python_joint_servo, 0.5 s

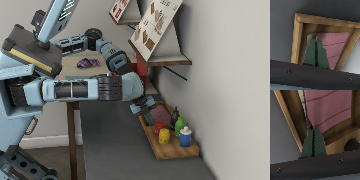R joints 129 23 -111 94 70 -64 -12, 612 -95 35, 43 0 -90, 90 1 43, 2. L joints 133 27 -116 98 -109 61 -11, 609 126 35, 43 1 -90, 90 0 43, 2. Torso joints 353. Base. Camera 259 -1633 798, 16 92 -35, 99 -17 1
right.servo_j([2.252, 0.405, -1.944, 1.648, 1.224, -1.119, -0.201])
right.gripper.move(0.002)
left.servo_j([2.313, 0.463, -2.029, 1.702, -1.906, 1.063, -0.193])
left.gripper.move(0.002)
torso.move(0.353)
base.move(0.000, 0.000, 0.000)

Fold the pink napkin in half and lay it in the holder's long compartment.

right.gripper.move(0.017)
left.gripper.move(0.017)
